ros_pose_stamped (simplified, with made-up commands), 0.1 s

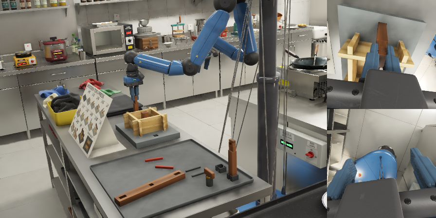R 325 -302 200, 24 -8 -97, -32 -95 0, 94. L 573 297 172, 0 0 -100, -72 -69 0, 14. Base. Camera -210 2058 719, 32 -90 -31, -95 -31 -7
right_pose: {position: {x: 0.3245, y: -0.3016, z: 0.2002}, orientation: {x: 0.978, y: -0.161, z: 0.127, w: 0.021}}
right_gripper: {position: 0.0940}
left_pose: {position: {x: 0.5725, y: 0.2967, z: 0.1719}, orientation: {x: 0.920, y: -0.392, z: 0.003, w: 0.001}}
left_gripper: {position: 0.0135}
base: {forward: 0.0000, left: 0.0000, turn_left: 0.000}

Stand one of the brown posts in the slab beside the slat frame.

right_pose: {position: {x: 0.3243, y: -0.3014, z: 0.2004}, orientation: {x: 0.978, y: -0.161, z: 0.127, w: 0.021}}
left_pose: {position: {x: 0.5727, y: 0.2968, z: 0.1646}, orientation: {x: 0.920, y: -0.392, z: 0.003, w: 0.000}}
left_gripper: {position: 0.0002}
base: {forward: -0.0001, left: 0.0002, turn_left: 0.000}
